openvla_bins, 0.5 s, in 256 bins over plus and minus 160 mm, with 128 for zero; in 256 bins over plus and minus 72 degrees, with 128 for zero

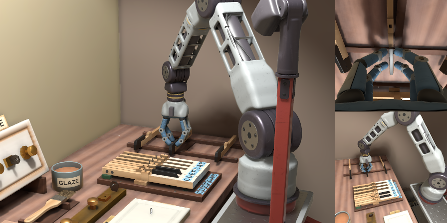R 26 103 1988, -1 96 28, 95 10 -31, 13, tips 19 -15 147, 18 14 146, -18 15 147, -18 -15 147. Camera 708, 1 -96 -28

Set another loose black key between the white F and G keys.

128 128 128 128 128 128 7 128 133 128 128 125 128 128 123 128 128 133 128
